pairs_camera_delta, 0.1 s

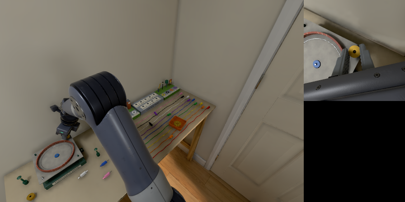R -434 171 687, -47 67 58, 8 -62 78, 24. Base. Camera 1428, 0 -79 -62

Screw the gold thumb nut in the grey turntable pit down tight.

position x=-1 y=+1 z=+0 rotation rx=+0.0 ry=+14.3 rz=+11.8 grip=-10 | base forward=+0 left=+0 turn_left=+0.0
